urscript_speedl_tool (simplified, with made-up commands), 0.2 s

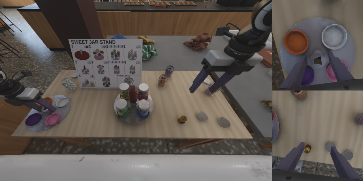R 285 308 240, 0 100 0, 100 0 0, 76. L -503 471 225, 0 100 0, 100 0 0, 62. Base. Head 0 53. Camera 496, 0 80 60, 100 0 0

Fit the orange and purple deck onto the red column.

right: speedl(in_tool([0.000, 0.000, 0.000, 0.00, 0.00, 0.00]), a=5)
right: rq_move(103)
left: speedl(in_tool([0.001, 0.002, 0.018, 0.00, 0.00, 0.00]), a=5)
left: rq_move(132)
set_base([0.000, 0.000, 0.00])
set_head([0.00, 0.00])
